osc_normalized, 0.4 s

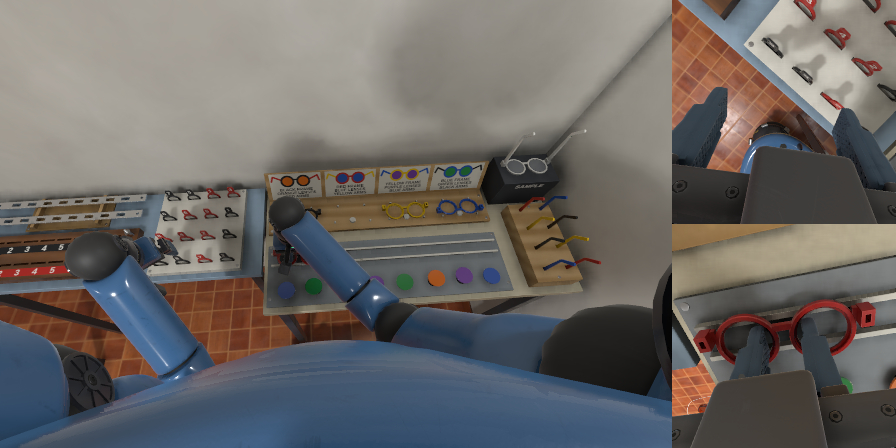R 419 79 26, 0 0 -100, 0 -100 0, 31. L 369 399 155, 32 20 -93, 53 -85 0, 94. Base. Camera 95 -4 801, 47 -3 -88, -6 -100 0

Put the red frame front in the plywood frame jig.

[0.182, -0.224, 0.142, -0.001, -0.005, 0.001, 0.45, 0.000, 0.000, 0.000, 0.000, 0.000, 0.000, -1.00, 0.000, 0.000, 0.000]
